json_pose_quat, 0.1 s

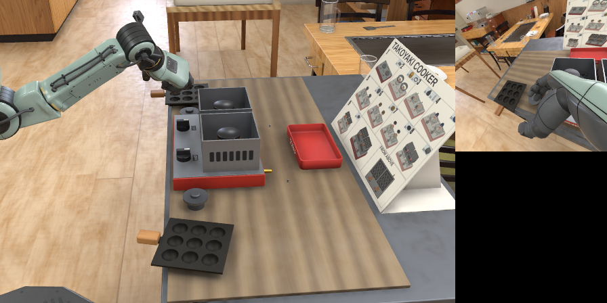R 550 82 166, -2 75 -66, 93 -24 -30, 67, tips 19 13 149, 31 99 150, 8 99 150, -13 48 79. Camera 95 -1100 719, 41 74 -53, 87 -49 0
{"arm": {"position": [0.550, 0.082, 0.166], "rotation": [0.347, -0.754, -0.512, -0.223], "gripper": 0.067, "thumb": [0.019, 0.013, 0.149], "index": [0.031, 0.099, 0.150], "middle": [0.008, 0.099, 0.150], "ring": [-0.013, 0.048, 0.079]}}

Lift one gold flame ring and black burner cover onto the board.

{"arm": {"position": [0.564, 0.064, 0.172], "rotation": [0.303, -0.738, -0.571, -0.195], "ring": [-0.013, 0.048, 0.080]}}
